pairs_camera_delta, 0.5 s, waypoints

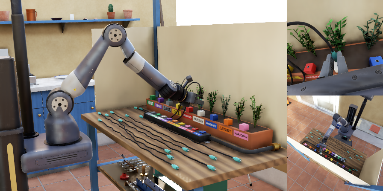R 274 33 1746, 74 27 61, 60 12 -79, 12. Base. Camera 505, -4 -98 -19

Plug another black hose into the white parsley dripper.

position x=+0 y=+8 z=+2 rotation rx=+0.8 ry=+0.2 rz=-1.2 grip=-12
